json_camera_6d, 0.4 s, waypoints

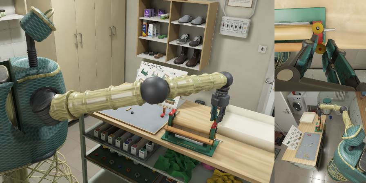R 442 149 1391, -4 91 40, 65 33 -68, 22. Base. Camera 908, 4 -91 -41
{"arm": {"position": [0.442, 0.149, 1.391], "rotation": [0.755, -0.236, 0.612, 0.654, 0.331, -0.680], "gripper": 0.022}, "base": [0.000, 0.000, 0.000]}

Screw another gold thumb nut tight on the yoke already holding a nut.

{"arm": {"position": [0.431, 0.159, 1.387], "rotation": [0.755, -0.236, 0.612, 0.654, 0.331, -0.680], "gripper": 0.013}, "base": [0.000, 0.000, 0.000]}
